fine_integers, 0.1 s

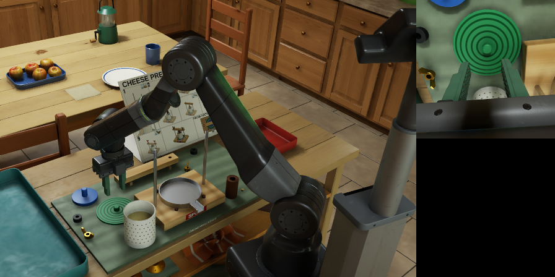R 498 341 106, 0 0 -100, 24 -97 0, 40. Base. Camera -659 626 1044, 75 -38 -54, -42 -91 6
49750,34074,10579,31172,3803,-60,4000,0,0,0

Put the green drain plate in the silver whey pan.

49906,33849,7881,31204,3817,-42,4000,-3,-16,2
